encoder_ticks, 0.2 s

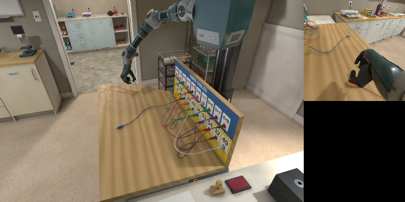R joints -4 79 -47 66 165 -55 -86, 301 -460 97, -20 46 -86, 90 43 3, 12, tips 17 28 106, 17 66 108, 6 44 74, -10 40 66, -22 39 59. Torso joints 858. Base. Camera 771 601 689, -43 -72 -55, -85 53 -4
2008,2951,1517,2803,3929,1421,1066,12,17,28,106,17,66,108,6,44,74,-10,40,66,-22,39,59,858,0,0,2048

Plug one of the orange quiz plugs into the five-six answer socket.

1870,2889,1670,2735,3896,1402,1065,12,17,28,106,17,66,108,7,44,73,-10,40,66,-22,39,58,859,0,0,2048
